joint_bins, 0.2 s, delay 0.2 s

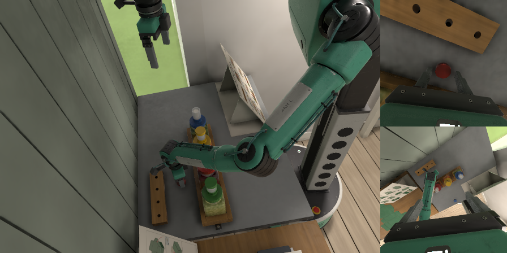R joints 120 -13 -110 57 129 -86 75, 594 187 613, 0 0 -100, -20 -98 0, 110. L joints 48 31 -78 61 62 -63 -128, 623 281 28, 0 0 -100, 33 -94 0, 59. Torso joints 888. Base. Camera 430 874 1062, 11 -65 -75, -99 -2 -13

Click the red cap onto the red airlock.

128 128 128 128 128 128 128 255 128 127 128 126 128 128 127 136 128 128 128 128
